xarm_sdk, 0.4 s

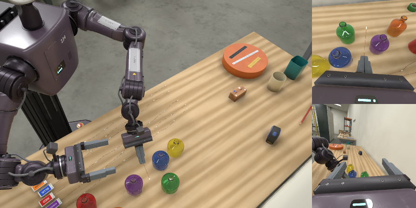R 494 -348 286, 81 58 -7, 58 -77 26, 110. L 556 -225 61, 40 -53 -75, -80 -60 0, 0. Camera 734 -666 1023, -17 59 -79, 95 31 2
right.set_servo_cartesian([494.5, -348.1, 286.3, 105.2, -74.2, 111.3])
right.set_gripper_position(850)
left.set_servo_cartesian([556.5, -225.3, 61.2, -179.8, -41.5, -53.0])
left.set_gripper_position(0)

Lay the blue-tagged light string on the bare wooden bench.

right.set_servo_cartesian([494.4, -348.0, 286.6, 104.9, -74.1, 111.5])
left.set_servo_cartesian([559.8, -230.4, 24.6, -180.3, -42.6, -52.6])
left.set_gripper_position(278)
